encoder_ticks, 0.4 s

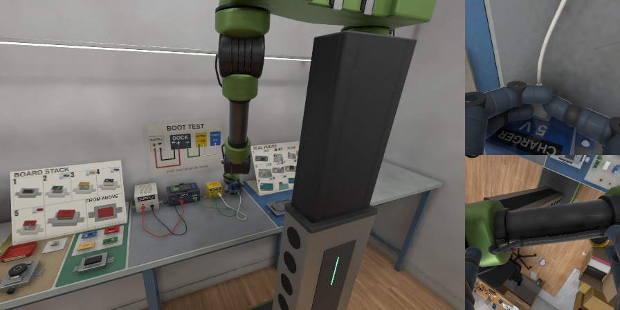R joints 62 56 129 -1 111 1, 171 -383 1563, -20 37 -91, 39 -82 -42, 126, tips 0 -75 146, 12 74 147, -12 74 147. L joints -23 12 67 -19 -82 -71, 496 30 877, -1 -37 -93, 13 92 -36, 0, tips 0 9 129, 12 -1 126, -12 -15 132. Torso joints 832. Base. Camera -510 480 1525, 87 -36 -35, -37 -93 2
2752,2680,3518,2032,3305,2061,126,0,-75,146,12,74,147,-12,74,147,1787,2184,2808,1837,1111,1241,0,0,9,129,12,-1,126,-12,-15,132,832,0,0,2048

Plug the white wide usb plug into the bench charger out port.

2757,2680,3520,2037,3304,2060,126,0,-75,146,12,74,147,-12,74,147,1782,2178,2817,1836,1107,1244,0,0,-3,121,12,2,126,-12,-1,125,832,0,0,2048
